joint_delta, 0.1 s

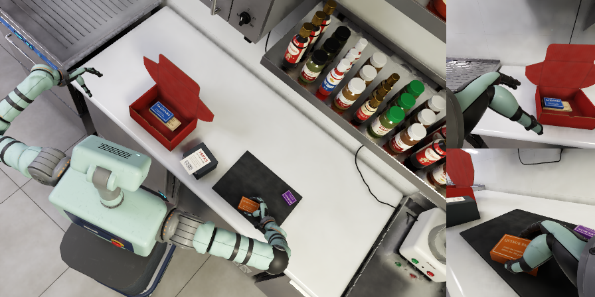R joints 19 88 -76 87 19 45 77, 321 -431 25, 4 71 -71, 100 0 5, 51, tips 13 7 104, 18 71 105, 3 71 105. L joints -6 69 20 120 108 -66 63, 405 340 291, 12 -70 -71, -99 -17 0, 81, tips 13 10 103, 18 -89 104, 3 -90 105. Torso joints 354. Base. Camera -206 -268 1575, 42 3 -91, 40 -90 16

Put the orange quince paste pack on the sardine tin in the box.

R502515503520505492504485t501517498i500488499m500494499 L500500500500500500499500t500500500i500500500m500500500 B500500500
